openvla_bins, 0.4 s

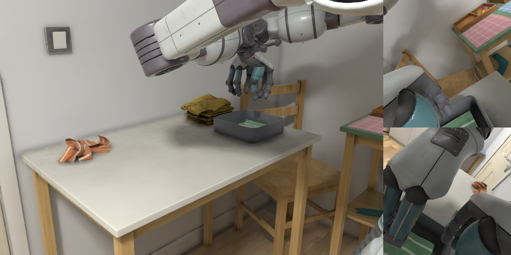R 201 -149 1389, 1 95 31, -74 21 -64, 31, tips 21 32 153, 30 83 155, 6 84 154. L 257 -124 1306, -1 95 31, -70 22 -68, 31, tips 21 -33 153, 30 -84 155, 5 -83 155. Camera 439, 0 -95 -30

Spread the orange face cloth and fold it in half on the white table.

96 119 112 128 143 133 71 128 128 128 128 129 128 128 128 128 86 125 96 128 106 120 72 128 129 128 128 127 128 128 127 128
